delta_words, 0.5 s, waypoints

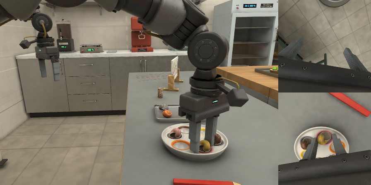R 139 238 409, 0 100 0, -84 0 -55, 39. L -371 153 818, 0 100 0, -73 0 68, 110. Camera 269, -1 27 96, 100 2 0

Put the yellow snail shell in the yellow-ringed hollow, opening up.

R right 0 tipaway 0 close 7 L right 0
